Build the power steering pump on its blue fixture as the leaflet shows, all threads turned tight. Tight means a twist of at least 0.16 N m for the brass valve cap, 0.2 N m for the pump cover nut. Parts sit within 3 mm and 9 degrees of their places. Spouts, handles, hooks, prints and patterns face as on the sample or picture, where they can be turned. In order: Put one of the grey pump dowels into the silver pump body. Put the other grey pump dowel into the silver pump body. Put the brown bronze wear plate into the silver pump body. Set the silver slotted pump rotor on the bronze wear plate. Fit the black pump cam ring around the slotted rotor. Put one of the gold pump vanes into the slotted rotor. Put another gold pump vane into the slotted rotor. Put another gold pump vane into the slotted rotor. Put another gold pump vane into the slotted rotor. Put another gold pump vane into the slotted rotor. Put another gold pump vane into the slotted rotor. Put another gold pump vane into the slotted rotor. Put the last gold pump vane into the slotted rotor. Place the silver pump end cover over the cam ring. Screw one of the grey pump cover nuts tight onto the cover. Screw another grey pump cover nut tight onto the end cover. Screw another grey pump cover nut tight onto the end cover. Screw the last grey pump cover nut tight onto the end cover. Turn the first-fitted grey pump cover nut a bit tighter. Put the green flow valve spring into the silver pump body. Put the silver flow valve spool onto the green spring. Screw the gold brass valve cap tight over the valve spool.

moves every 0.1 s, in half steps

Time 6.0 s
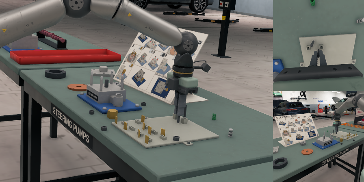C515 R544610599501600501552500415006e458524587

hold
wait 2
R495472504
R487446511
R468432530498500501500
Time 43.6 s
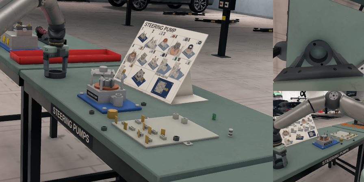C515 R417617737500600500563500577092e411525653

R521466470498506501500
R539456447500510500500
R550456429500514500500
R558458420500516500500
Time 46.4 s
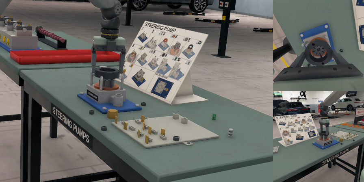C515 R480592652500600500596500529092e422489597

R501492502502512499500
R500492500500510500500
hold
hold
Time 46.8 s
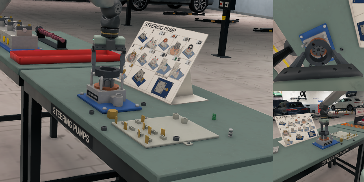C515 R480591652500600500598500522092e422488598

hold
R499500498500502500500
R499504498
R499506498
R500506500
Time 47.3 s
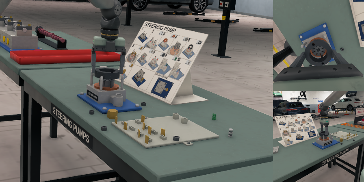C515 R480592652500600500598500521092e422489598

R500506500
R500506500
R497506499
R497508499
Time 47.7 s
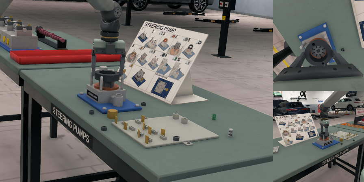C515 R480594652500600500598500521092e423489598

R500508500e509504497
R500506500
R500506500500502500500
R500506500
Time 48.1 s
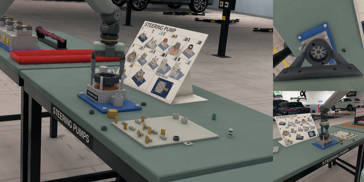C515 R480597652500600500598500520092e425490598

R500506500
R500506500
R500506500
R500506500
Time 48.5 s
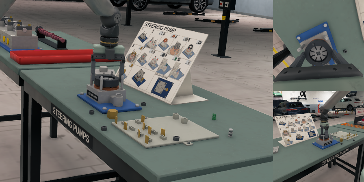C515 R480599652500600500598500520092e426491599

R500504500
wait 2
R499496498
hold
R500500500500500500510
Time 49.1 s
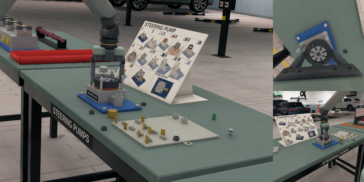C515 R480600652500600500598500520092e426491599

hold
hold
hold
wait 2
R499468498
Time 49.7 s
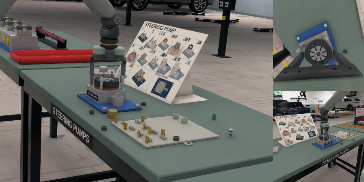C515 R480600652500600500598500520102e426491599

R499438498
R504432486
R513446470
R526472445
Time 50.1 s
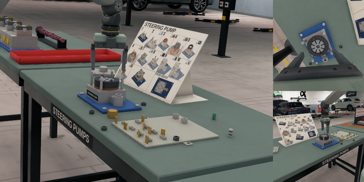C515 R481587648500600500598500520102e421487595

R536498425
R539516413
R538524411500500500460
R540528411500500500460
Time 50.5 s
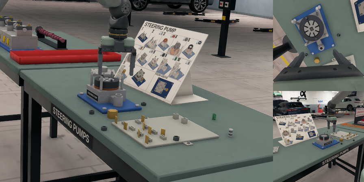C515 R488588633500600500598500520100e423487588

R540526413500498500460
R540526413500498500460
R540526411498500501470
R540526411
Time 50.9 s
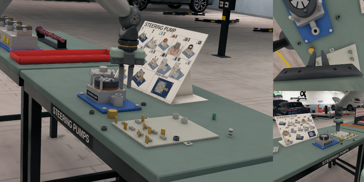C515 R498595613500600500598500521016e428489581

R539526413
R539526413
R540526413
R540526411
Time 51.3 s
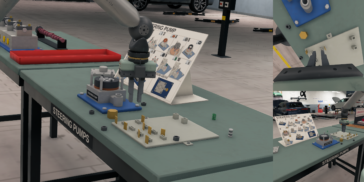C515 R508601591499600500598501521016e434494573

R537528416
R528532434499498498500
R519532456
R510520480
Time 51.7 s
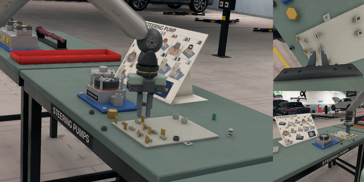C515 R514608576500600500598500522016e439500566

hold
hold
hold
R500516500502498499500
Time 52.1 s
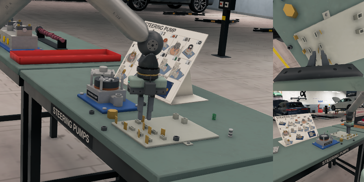C515 R515609575500600500598500522016e440500566

R498530501502496499500
R498522501
hold
hold
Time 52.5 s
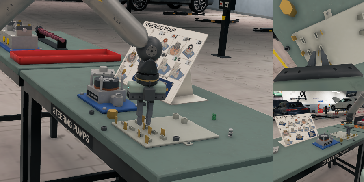C515 R515613575500600501597499523016e441502565

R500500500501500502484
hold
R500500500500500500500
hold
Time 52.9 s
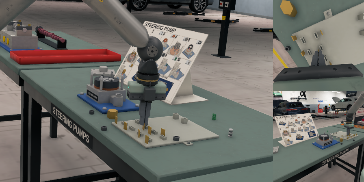C515 R515613575500600501597500523002e442502565

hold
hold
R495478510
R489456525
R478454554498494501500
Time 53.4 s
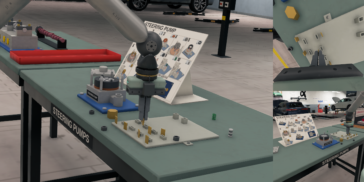C515 R514608578500600501597500523002e439499567

R467462578498490501500
R461466591500488500500
R457470592500490500500
R459474592500490500500
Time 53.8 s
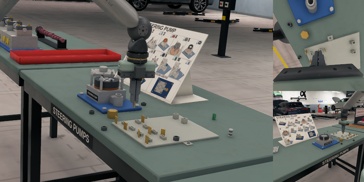C515 R505600597500600500595500531002e432493575

R460474594500488500500
R460472594500488500500
R460472594501488502500
R460472594501488502500
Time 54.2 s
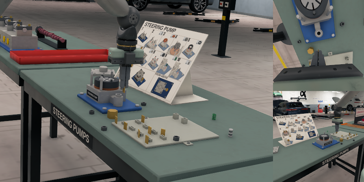C515 R496594618500600500592500540002e427489582

R461474593500490500500
R460472594500490500500
R461474591502490499500
R467480577500490500500
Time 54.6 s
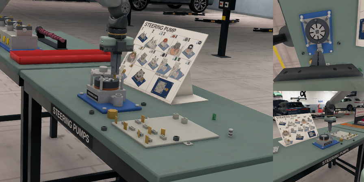C515 R488589636500600500589500546002e423487590

R473490559501492502500
R484514535
R494534513
R499526503
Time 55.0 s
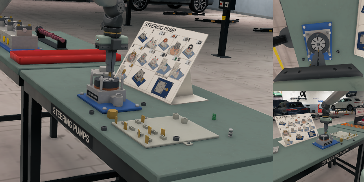C515 R482591647500600500586500550002e424488594

hold
R499500498
hold
hold
R502504499499498498500
